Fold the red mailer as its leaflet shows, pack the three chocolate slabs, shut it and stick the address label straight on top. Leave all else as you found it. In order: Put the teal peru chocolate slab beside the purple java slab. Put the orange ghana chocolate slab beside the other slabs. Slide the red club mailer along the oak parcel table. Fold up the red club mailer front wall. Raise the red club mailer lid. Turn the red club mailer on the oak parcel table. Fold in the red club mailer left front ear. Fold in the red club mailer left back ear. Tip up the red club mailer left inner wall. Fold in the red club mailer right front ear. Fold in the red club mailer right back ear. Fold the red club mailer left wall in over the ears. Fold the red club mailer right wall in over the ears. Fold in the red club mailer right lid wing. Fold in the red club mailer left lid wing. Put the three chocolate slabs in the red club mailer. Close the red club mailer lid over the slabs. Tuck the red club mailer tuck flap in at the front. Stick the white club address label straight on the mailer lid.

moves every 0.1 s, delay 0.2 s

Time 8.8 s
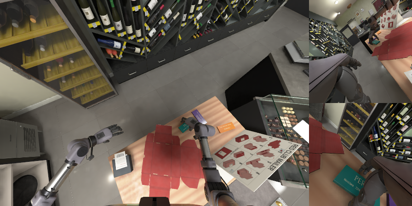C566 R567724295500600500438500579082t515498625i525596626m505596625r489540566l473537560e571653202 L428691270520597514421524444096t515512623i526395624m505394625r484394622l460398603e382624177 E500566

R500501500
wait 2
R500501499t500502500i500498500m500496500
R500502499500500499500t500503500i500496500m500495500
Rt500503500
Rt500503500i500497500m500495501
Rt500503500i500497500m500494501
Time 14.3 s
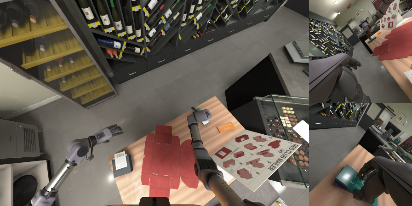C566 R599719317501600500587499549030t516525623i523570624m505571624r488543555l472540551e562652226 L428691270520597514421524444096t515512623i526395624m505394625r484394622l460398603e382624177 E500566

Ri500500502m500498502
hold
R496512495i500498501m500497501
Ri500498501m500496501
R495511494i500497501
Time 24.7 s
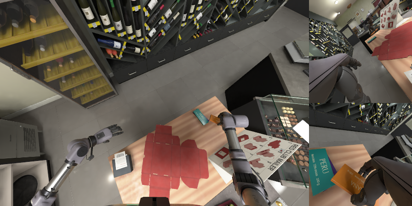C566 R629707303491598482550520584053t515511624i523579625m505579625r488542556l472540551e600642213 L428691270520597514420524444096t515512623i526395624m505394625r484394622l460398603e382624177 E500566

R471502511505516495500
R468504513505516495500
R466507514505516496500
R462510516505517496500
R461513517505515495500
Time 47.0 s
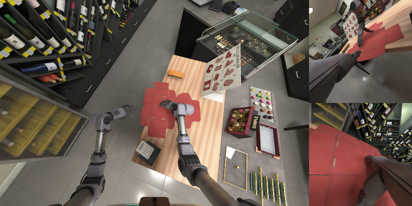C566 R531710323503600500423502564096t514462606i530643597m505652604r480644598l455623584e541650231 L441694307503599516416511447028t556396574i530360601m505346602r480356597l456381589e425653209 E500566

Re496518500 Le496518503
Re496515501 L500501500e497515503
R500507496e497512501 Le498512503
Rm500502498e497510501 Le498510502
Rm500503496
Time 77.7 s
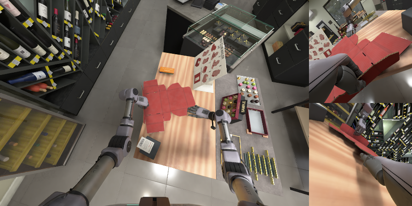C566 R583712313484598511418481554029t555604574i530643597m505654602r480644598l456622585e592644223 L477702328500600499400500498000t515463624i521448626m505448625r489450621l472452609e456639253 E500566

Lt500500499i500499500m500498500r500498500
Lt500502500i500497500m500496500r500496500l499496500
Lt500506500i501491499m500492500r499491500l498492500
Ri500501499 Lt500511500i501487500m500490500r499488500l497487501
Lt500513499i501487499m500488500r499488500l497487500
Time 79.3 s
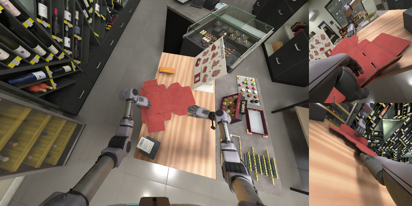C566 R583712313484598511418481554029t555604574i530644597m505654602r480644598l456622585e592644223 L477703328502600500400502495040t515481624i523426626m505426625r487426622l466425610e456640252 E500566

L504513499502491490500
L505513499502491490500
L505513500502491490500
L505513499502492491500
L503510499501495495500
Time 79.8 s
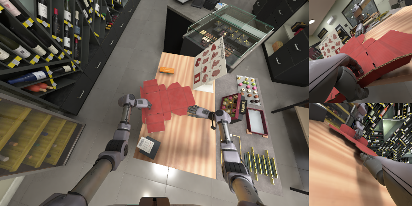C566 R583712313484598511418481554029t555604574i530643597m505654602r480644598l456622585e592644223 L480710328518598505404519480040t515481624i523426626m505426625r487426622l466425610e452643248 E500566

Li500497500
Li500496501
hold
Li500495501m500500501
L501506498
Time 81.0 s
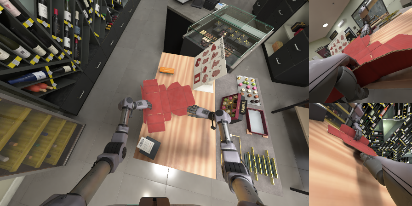C566 R583712313485598511418481554029t555604574i530643598m505654602r480644598l456622585e592644223 L482712328528596509408529473041t515481624i523423626m505426624r487426622l466425610e449645246 E500566

R498498501500499501500 L500507497i500503499m500498503
R489493509499496502500i500501499 Li500503499
R478487517499492503500 Lm500497503
R472485521499490504500 Li500500501
R472485520499490504500i500501499
R471486518498491503500i500501499 L500507497m500496503
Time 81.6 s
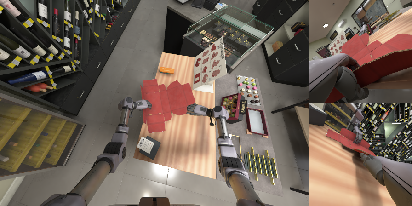C566 R577709318480598508415479547029t555604574i530643597m505654602r480644598l456622585e589644229 L482712328528596509408529473039t515481624i523426625m505427625r487426622l466425610e450645245 E500566

R469488514497492501500i500502498
R466489510496492500500 Li500499499
R465490506496492499500i500503496 Lm500495502
R465492506496492496500i500503496
R465494507496492492500
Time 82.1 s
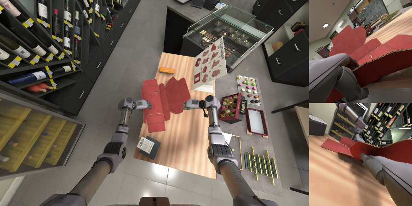C566 R560702325477597500409478534028t555604574i530642599m505654602r480644598l456622585e578642243 L482712328528596509408529473040t515481624i523426625m505427625r487426622l466425610e449645245 E500566

R465495509496492489500i500503497 Lm500495503
R469496509496493487500 Lm500494503
R474497509497493484500i500502498
R479497509499493483500 L500507497
R482497508500494483500i500500501
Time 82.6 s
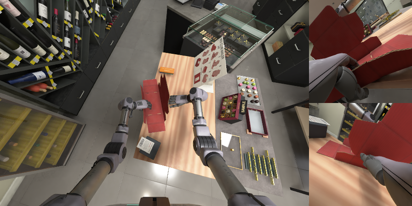C566 R543699330494599491402496521029t555604574i530644595m505653603r480644598l456622585e560640253 L482712328527596509408529473040t515481624i523425625m505427625r487426622l466425610e449645245 E500566

R482497507501495483500i500499502
R482497507502497482500i500498502m500500499
R482497506503498481500i500499501m500499501
R485499502502499484500i500501499m500497503 Lm500494504
R486503500500500487500i500501498m500497503
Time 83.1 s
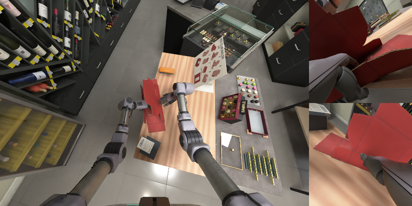C566 R534696335524597494404525513030t555604574i530643598m505656599r480644598l456622585e543635259 L482712328528596509408529473041t515481624i523425625m505426625r487426622l466425610e449645245 E500566

R491509499m500497504
R495513499500501496500i500501498m500497503
R499513497i500500499m500497504
hold
Ri500499501m500494508 Lm500493503
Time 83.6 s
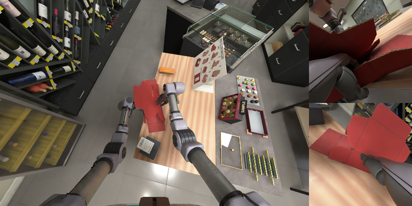C566 R529697336536593496407536511031t555604574i530644596m505657597r480644598l456622585e534632260 L482712329528596509408529473040t515481624i523425625m505427625r487426622l466425610e449645245 E500566

Rm500493508
R501508497m500494507
R501510497m500493508 Lm500493503
R501511497
R502511496
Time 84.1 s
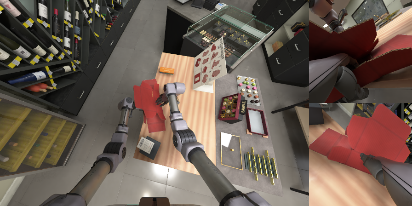C566 R529698336534594496407534511030t555604574i530643597m505656599r480644598l456622585e534632259 L482712329528596509408529473040t515481624i523425625m505426626r487426622l466425610e449645245 E500566

R502512496m500492509
R501512496m500491510
Rm500490511 Lm500493502
R501512496m500490512 Lm500492502
R501512496m500489512
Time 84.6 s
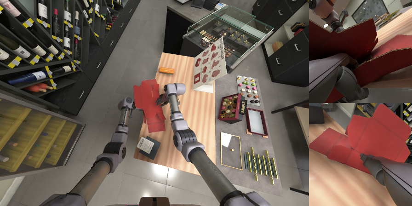C566 R529699336532595497406532511030t555604574i530643597m505656598r480644598l456622585e535633259 L482712329528596509408529473040t515481624i523425625m505426625r487426622l466425610e449645245 E500566

R500512496m500488513
R500512496m500489512 Lm500493503
Rm500489512 L502507496i500500501
Rm500488512 Lm500493504
Rm500488513 Li500501501
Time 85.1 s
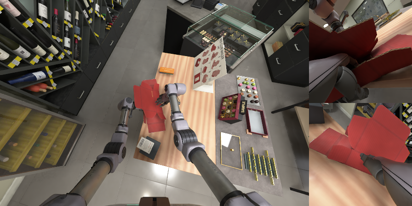C566 R529699336531595498406531510030t555604574i530643597m505656599r480644598l456622585e535633259 L482712329528596509408529473041t515481624i523425625m505425625r487426622l466425610e449645245 E500566

Rm500487513
R502511495m500486514
R504504493497504490500m500485515
R509498492
R515496492497503493500m500485514
R520497494498502497500m500489509 Li500501499
R520498499500501502500m500494504
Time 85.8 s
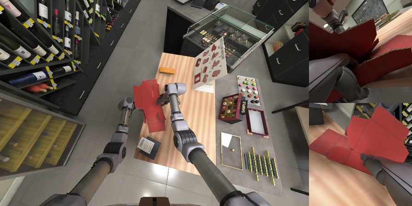C566 R530698335533594496406533512027t555604574i530643597m505650606r480644598l456622585e535633259 L482712328528596509408529473041t515481624i523425626m505425625r487426622l466425610e449645245 E500566

R522501500500501505500i500499501m500508493
R524504500501501507500m500512490
R524507501501500508500i500501500m500512489
R523511501501500508500i500500501m500507493
R523512500501500507500i500501499 Lm500495502
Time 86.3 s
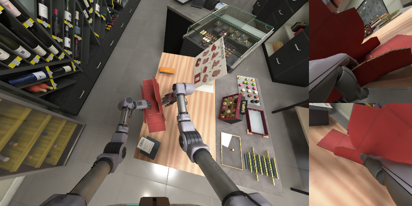C566 R540697334527596495405527514025t555604574i530642598m505646609r480644598l456622585e544636258 L482712329528596509408529473041t515481624i523426625m505424626r487426622l466425610e449645245 E500566

R528505492501500505500 Lm500496502
R534496482 L501507496
R538489474 L502502496m500497502
R540486469499501499500 L501496496
R536484465499504499500 L502491498m500500501
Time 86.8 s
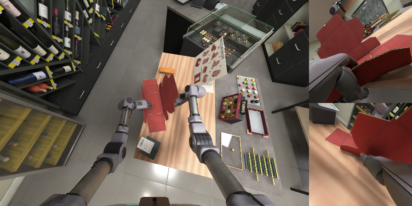C566 R553700332516599497402517514029t555604574i530643597m505653602r480644598l456622585e557639255 L482712329528596509408529473041t515481624i523426625m505423626r487426622l466425610e449645245 E500566

R529483461500508500500 L500485501m500503499
R523484456500511500500 L500479500m500505498
R520484452499512500500 L500474499
R518484452499513500500 L501470500
R516485457499513500500 L500470501
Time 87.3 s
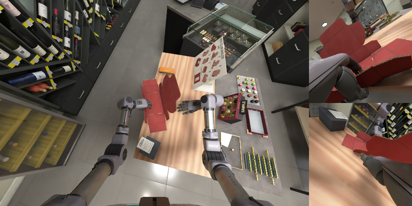C566 R571691312517598496404517523029t555604574i530643597m505653602r480644598l456622585e574648234 L482706328526596508408527473041t515481624i523426625m505423627r487426622l466425610e451646243 E500566

R509490472499508500500 L500468501
L500471500
R499500500 L499481501
hold
hold
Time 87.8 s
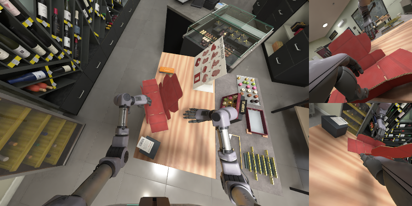C566 R577684295516598493409518539029t555604574i530643597m505653602r480644598l456622585e589647213 L482689328526596508408527473040t515481624i523426625m505425626r487426622l466425610e452647241 E500566

hold
R500500501
hold
R503507490501502502500 L490498493499499500500t500498500i500502500m500502499r500502500l500502500
R507519473504504507500 L472493482497497501500t500493499i500503500m500503499
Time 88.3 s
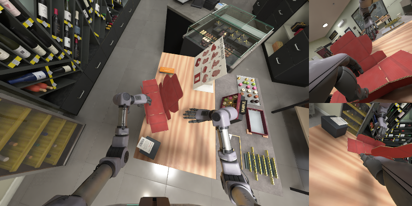C566 R577684295516598492409518538029t555604574i530643597m505653602r480644598l456622585e589647213 L482687328526596508408527473040t515481624i523426625m505425626r487426622l466425610e452647241 E500566

R511517463506506511500 L460493470495495503500t500499500i500501500m500502500l500500499
R513499467508507513500 L458494465495495503500t500497500i500501500m500501500l500501500
R508481477509508514500 L460496465495495503500t500502501i500499500
R496471480509508515500 L461499463494494504500
R480475476508508514500 L463502460493493504500
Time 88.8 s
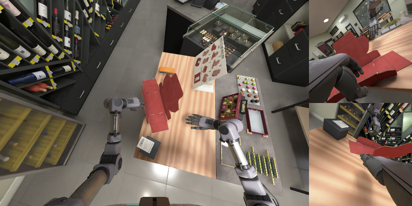C566 R581688283503600499411503546029t555604574i530643597m505653602r480644598l456622585e609634195 L467684317523597504409523466035t515478624i523428625m505428625r487428622l466426609e442651231 E500566

R467486470507507513500 L465505459492493504500
R467495473505504510500 L464506458492493505500
R483498486 L464505459492493505500
R496499498 L464502462493492504500
L461499465493493504500
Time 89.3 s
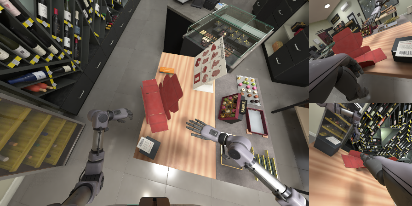C566 R570679270481597514420477556029t555604574i530643597m505653602r480644598l456622585e629607183 L447686295515599494413511453036t515479625i523428625m505428625r487428622l467427610e422652210 E500566

L467498473494495503500
L484498489
hold
hold
hold
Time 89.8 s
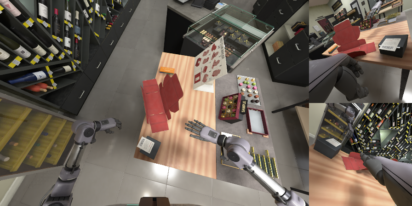C566 R568679270480597514420476555029t555604574i530643597m505653602r480644598l456622585e628607182 L431685280510598485418500443036t515479625i523428625m505428625r487428622l467427610e397641195 E500566

hold
B501500499
B507501491
B519501476
B533501460
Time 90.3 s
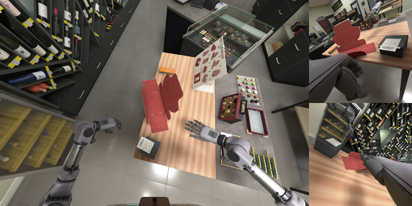C566 R568678270480597514420476555029t555604574i530643597m505653602r480644598l456622585e628607182 L431685280510598485418500443036t515479625i523428625m505428625r487428622l467427610e397641195 E500566

B545502446
B553502436
R500500501 B556501432
B557501432
B553501436
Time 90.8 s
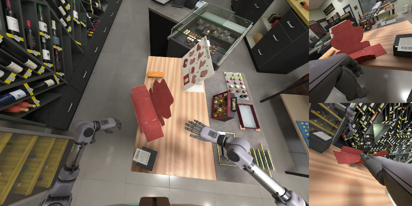C566 R568678270480597514420475555029t555604574i530643597m505653602r480644598l456622585e628607182 L431685280510598486418500443036t515479625i523428625m505428625r487428622l467427610e397641195 E500566

B545501445
B533501459
B520501475
hold
hold
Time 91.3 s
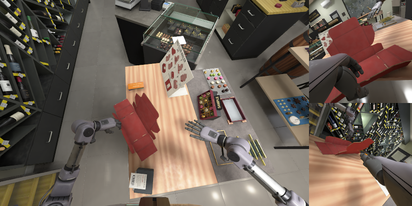C566 R569678270480597514420476555029t555604574i530643597m505653602r480644598l456622585e628607182 L431685280510598485418500443036t515479625i523427625m505428625r487428622l467427610e397642195 E500566

hold
hold
hold
hold
L500509500t500499500r500501500
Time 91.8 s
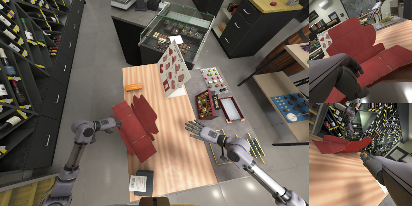C566 R569678270480597514420476555029t555604574i530643597m505653602r480644598l456622585e628607182 L431685280510598485418500443036t515479625i523428625m505428625r487428622l467427610e397641195 E500566

L500518501500501500500t500495500i500503500m500504500r500505500l501503500
L501521501t500494500i500504500l501504500
L502519501m500504500r500504500l501504500
L501517501500500501500i500504500m500503500r500502500l501503500
L501517502t501492498
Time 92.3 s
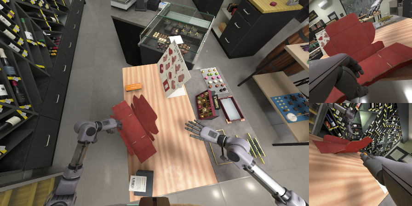C566 R569678270480597514420476555029t555604574i530643597m505653602r480644598l456622585e628607182 L431691280510598485417500444030t515475625i523430625m505431625r487431622l467430610e401644195 E500566

L502517502t500499500i500500501m500501500
L502515501t500498500i500501500
L501509500t499503501
L500503500
Lt500502500
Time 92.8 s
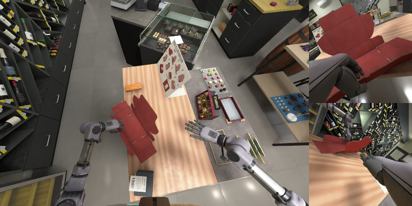C566 R569678270480597514420476555029t555604574i530643597m505653602r480644598l456622585e628607182 L432700281510598485417500444023t515471624i522432626m505433625r487433622l468433610e408647196 E500566

hold
Lt500498500i500501500m500501500r500502500l501503500
Lt500495500i500504500m500504500r500506500l501506500
hold
Lt500495500i500504500m500504500r501506500l501506500
Lt500496500i500504500m500504500r501506500l501506500
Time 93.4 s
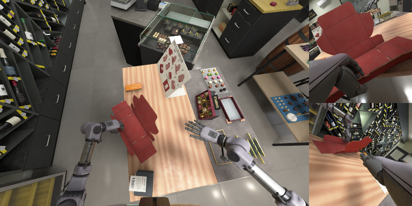C566 R569678270480597514420476555029t555604574i530643597m505653602r480644598l456622585e628607182 L432701281510598485417500444021t515471624i522435625m505435625r488435622l468435610e409648196 E500566

Lt500496500i500504500m500504500r501506500l501506500
Lt500496500i500505500m500505500r501506500l501507500
Lt500495500i500505500m500505500r501506500
Lt500495500i500505500m500505500
Lt500500499i500505500m500505500r500501499
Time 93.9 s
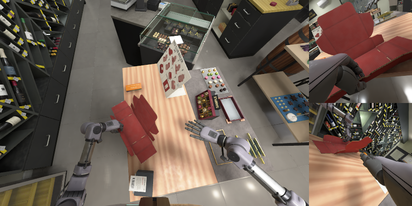C566 R569678270480597514420476555029t555604574i530643597m505653602r480644598l456622585e628607182 L432701281510598485417500444008t515464624i521441625m505441625r488444622l470444610e409648196 E500566

Lt500500499i500505500m500505500
Lt501491498i500503499m500501500r500503499l500502500
Lt502477492i499508496m500502498r500503499
Lt504466485i499513493m500505496r500504498
Lt505466483i499516492m500508495r500506497
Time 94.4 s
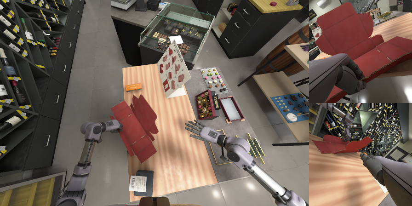C566 R569678270480597514420476555029t555604574i530643597m505653602r480644598l456622585e628607182 L432701281510598485417500444001t515464625i521448626m505447626r489447622l471448610e409648196 E500566

Ll500502499
L500500500500500500500
Li499517492
Lm500508496
hold
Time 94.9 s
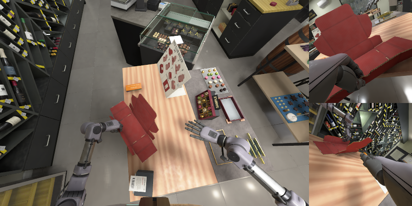C566 R569679270480597514420476555029t555604574i530643597m505653602r480644598l456622585e628607182 L432701281510598485417500444000t515459624i521447625m505446625r489447622l471450609e409648196 E500566

hold
L509499507500493500500
L518497513500487500500
L523497516500484500500
L522499516500484500500
L522500515500484500500
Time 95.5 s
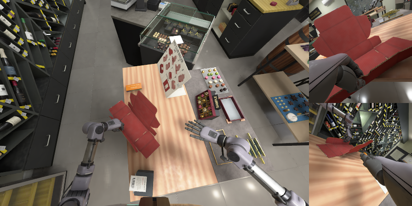C566 R569679270480597514420476555029t555604574i530643597m505653602r480644598l456622585e628607182 L436701283511598486422500437000t515459624i521447625m505447625r489448621l471450609e414650197 E500566

L522500515500485500500
L523500516500485501500
L522501516500485501500
L522502516501486500500
L520503514501487500500
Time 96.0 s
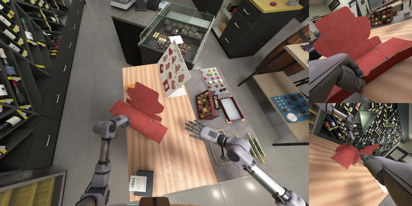C566 R569679270480597514420476555029t555604574i530643597m505653602r480644598l456622585e628607182 L448700292515598490444500417000t515459624i521447625m505447625r489448621l471450609e435655199 E500566

L512502508500492501500
L504500503
hold
L500500500
Lt504476489i499514494m500506497r500504498
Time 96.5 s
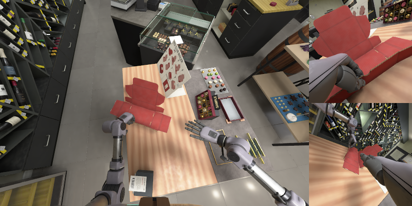C566 R569678270480597514420476555029t555604574i530643597m505653602r480644598l456622585e628607182 L456701298516598493460500408000t515459624i521447625m505447625r489448621l471450609e450655201 E500566

Lt501492497i500505498m500502499r500501499
Lt500501500i500499500m500499500r500499500
Ll500499500
Li500499500m500499500r500499500l500498500
Lt500500499i500499500m500499500r500499500
Lt500502500i500497500m500497500r500497500l499496500
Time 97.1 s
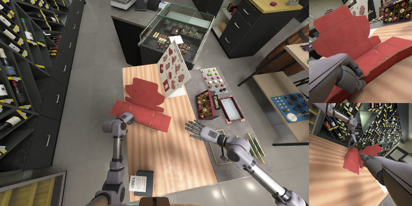C566 R569678270480597514420476555029t555604574i530643597m505653602r480644598l456622585e628607182 L456701298516598493460500408001t515461624i521445625m505445625r489447621l471450609e450655201 E500566

Lt500507500i501493500m500493500r499491500l498492500
Lt500511500i501490500m500490500r499491500l498488500
Lt500512500i501489500m500488500r499490500l497485501
Lt500510500i501491500r499490500l498490501
Ll498492500
Li500498500
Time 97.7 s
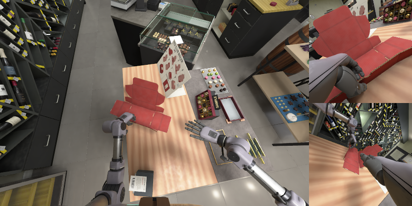C566 R569678270480597514420476555029t555604574i530643597m505653602r480644598l456622585e628607182 L456701298516598493460500408021t515471624i522435625m505435625r488437621l469437609e450655201 E500566

Lt500501500
hold
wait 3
L500498500
L500488500
L500476500
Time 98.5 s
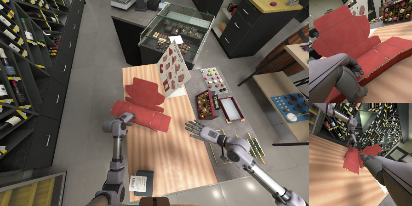C566 R569678270480597514420476555029t555604574i530643597m505653602r480644598l456622585e628607182 L456701298516598493460500408032t515477624i523430625m505430625r487430621l467429609e450655201 E500566

L500470500
L499468499
L495476495501504500500
L490487491503508502500
L485496485505512503500
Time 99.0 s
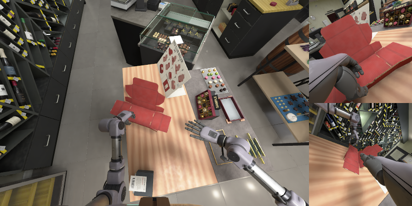C566 R569678270480597514420476555029t555604574i530643597m505653602r480644598l456622585e628607182 L456689298516599493460500408032t515477624i523430625m505430625r487430621l467429609e451655202 E500566

L482500481507515503500
L480502479507516503500
L480503479507516503500
L480503479507516504500
L480503479507516504500
